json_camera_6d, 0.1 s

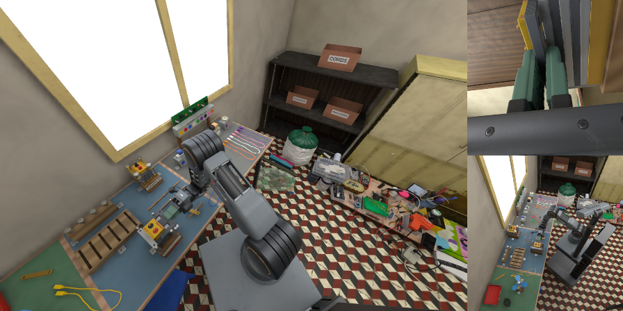R -268 251 642, -57 60 -55, 0 67 74, 7. Base. Camera 763, 0 -67 -75
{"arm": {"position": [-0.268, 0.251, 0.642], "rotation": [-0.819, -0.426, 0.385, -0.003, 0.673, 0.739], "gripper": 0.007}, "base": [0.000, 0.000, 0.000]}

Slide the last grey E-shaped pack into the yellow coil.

{"arm": {"position": [-0.273, 0.255, 0.638], "rotation": [-0.818, -0.426, 0.386, -0.003, 0.675, 0.738], "gripper": 0.004}, "base": [0.000, 0.000, 0.000]}
